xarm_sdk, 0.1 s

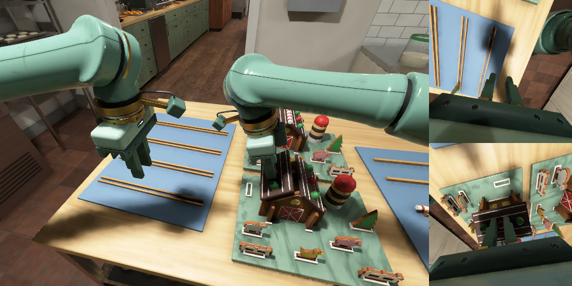R 501 -47 137, 1 -34 -94, 100 0 1, 15. L 416 212 181, 0 1 -100, -100 0 0, 23. Base. Head 11 40. Camera 181 17 468, 75 15 -64, 20 -98 0
right.set_servo_cartesian([500.8, -47.3, 136.9, 179.4, 19.6, 89.7])
right.set_gripper_position(113)
left.set_servo_cartesian([416.4, 211.7, 180.6, 179.9, 0.4, -89.8])
left.set_gripper_position(176)
base.move(0.0, 0.0, 0.0)
head.move(11.4, 40.1)

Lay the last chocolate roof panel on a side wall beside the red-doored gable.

right.set_servo_cartesian([500.9, -49.0, 134.6, 179.5, 19.8, 89.6])
right.set_gripper_position(87)
left.set_servo_cartesian([416.2, 212.0, 180.6, 179.9, 0.4, -89.7])
base.move(0.1, -0.2, 0.0)
